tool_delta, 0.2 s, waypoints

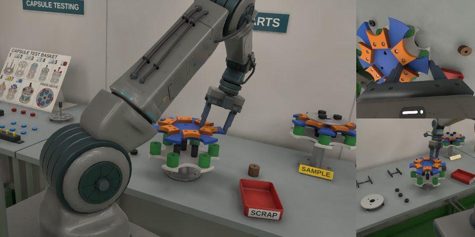R 139 310 917, -25 97 -3, 96 25 12, 68. Base. Camera 476, 3 30 95, 100 -8 0

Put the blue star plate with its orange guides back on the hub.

R500500503503500500460 B500500500
